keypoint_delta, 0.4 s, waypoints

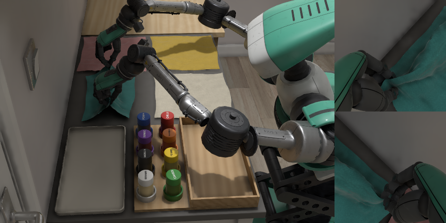R -186 787 1242, -2 100 0, -97 -2 -24, 0, tips 16 47 121, 24 55 124, 5 54 123, -10 43 56, -22 42 51. L -169 805 1049, -4 100 1, 98 4 -19, 0, tips 17 -45 122, 23 -57 125, 6 -53 123, -10 -43 56, -22 -42 51. Base. Camera 863, 1 63 78, 100 -1 0

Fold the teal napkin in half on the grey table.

R499468500501500500492500498t503518491i497489495m500491495r500499501l500500500 L496473499500499499500499499t501480491i497515494m500510495r500500500l501501500 B500500500
